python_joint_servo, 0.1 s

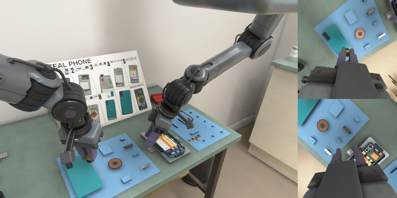R joints 25 27 -94 102 -12 -55 56, 236 37 53, 24 33 -91, 79 -61 -1, 41. L joints 16 71 -78 123 -22 -40 60, 225 256 102, 19 -19 -96, -70 -71 0, 14. Torso joints 617. Base. Camera -221 378 521, 71 -52 -47, -57 -82 4
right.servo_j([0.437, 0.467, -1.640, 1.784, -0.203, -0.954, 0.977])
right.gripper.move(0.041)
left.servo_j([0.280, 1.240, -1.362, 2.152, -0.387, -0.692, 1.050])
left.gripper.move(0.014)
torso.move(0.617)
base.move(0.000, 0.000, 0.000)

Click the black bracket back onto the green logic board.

right.servo_j([0.387, 0.387, -1.611, 1.731, -0.064, -1.086, 1.077])
left.servo_j([0.280, 1.240, -1.363, 2.151, -0.385, -0.691, 1.049])
left.gripper.move(0.000)
